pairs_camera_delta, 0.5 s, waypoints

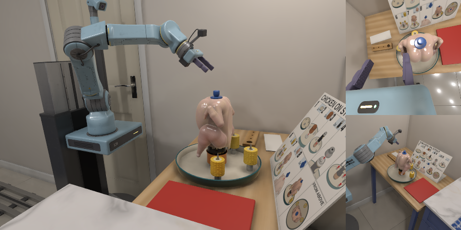R 118 -169 777, 71 70 -13, -42 27 -87, 71. Base. Camera 401, -5 -96 -26

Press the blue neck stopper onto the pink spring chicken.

done
